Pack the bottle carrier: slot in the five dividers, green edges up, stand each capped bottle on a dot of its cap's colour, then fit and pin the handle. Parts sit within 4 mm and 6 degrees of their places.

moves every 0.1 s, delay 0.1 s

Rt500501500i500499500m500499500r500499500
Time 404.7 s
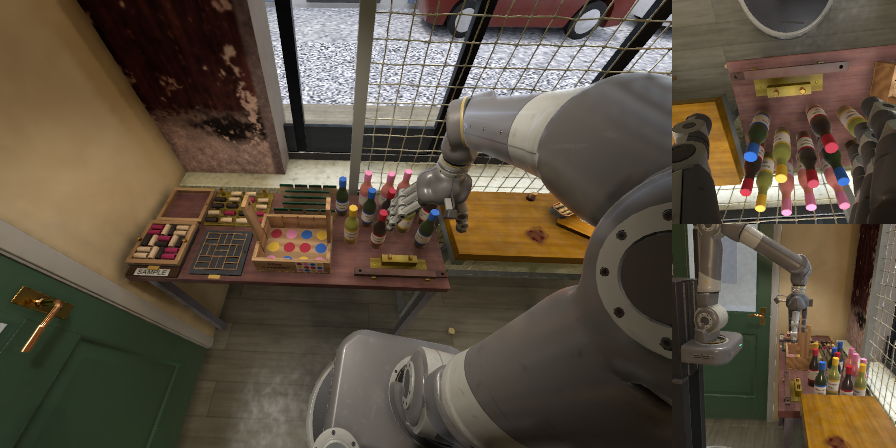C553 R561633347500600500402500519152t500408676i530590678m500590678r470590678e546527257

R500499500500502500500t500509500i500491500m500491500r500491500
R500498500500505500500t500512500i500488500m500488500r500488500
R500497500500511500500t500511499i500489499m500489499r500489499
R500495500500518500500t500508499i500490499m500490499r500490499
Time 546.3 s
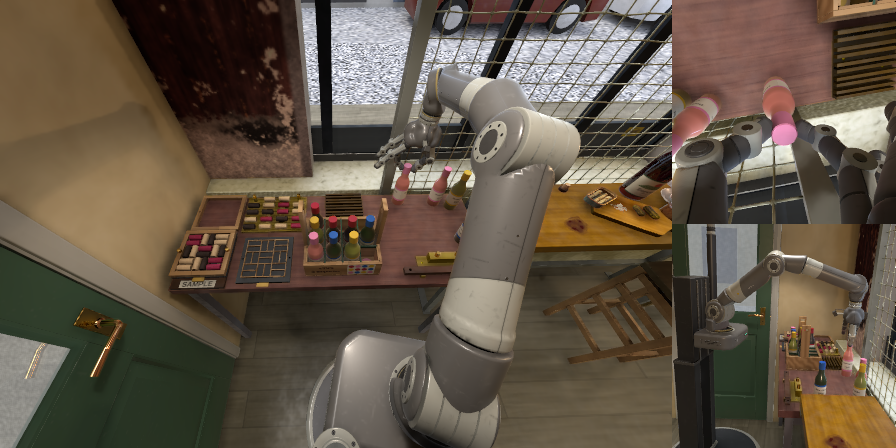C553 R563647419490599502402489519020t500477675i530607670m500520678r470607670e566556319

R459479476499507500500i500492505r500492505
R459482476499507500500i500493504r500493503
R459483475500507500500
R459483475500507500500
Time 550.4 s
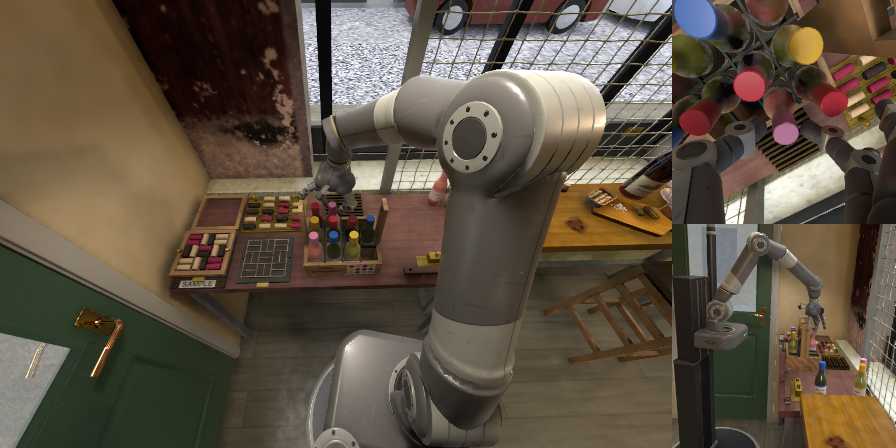C553 R499657382491599506417489554041t500467676i530608669m500532678r470609669e542539300

R500495500i500511492m500499500r500513490
R500488500i500508494
R501477500r500503497
R502467499i500504497r500504497
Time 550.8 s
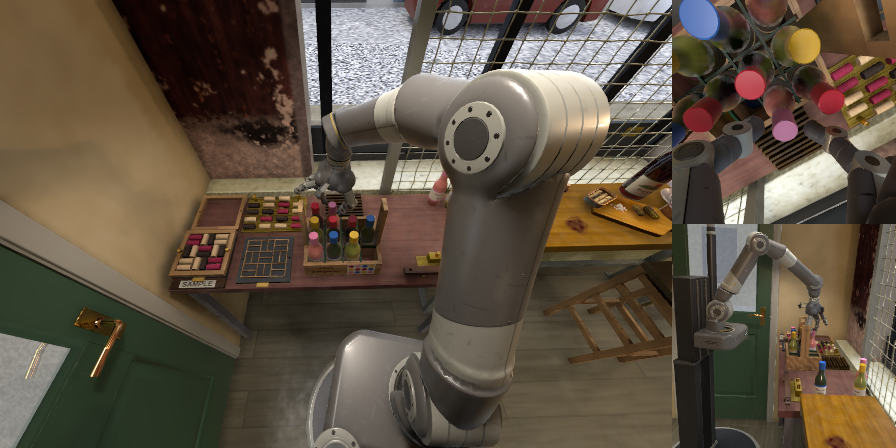C553 R499653382491599506417489554042t500466676i530622659m500532678r470622660e543538297

R507459499500501500500
R514454499r500502498
R525457497499501500500r500501499
R535465497499502500500
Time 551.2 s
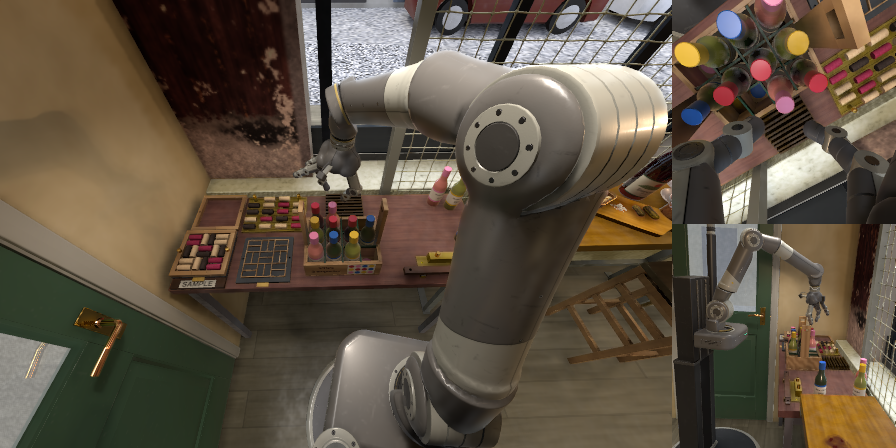C553 R504635381491599507417489555042t500466676i530625657m500532678r470625657e544533288

R543478496499503500500
R549490496499503499500
R551501496499503499500
R551507496500504500500
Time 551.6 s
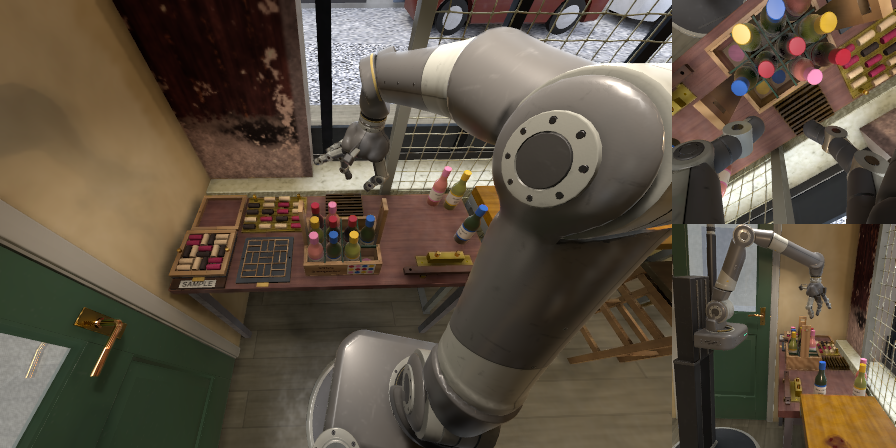C553 R524626380491599507420489558042t500466676i530625657m500532678r470625657e548531281

R551510496500504500500
R551511496500503500500
R550512497499503499500
R551512497499503499500
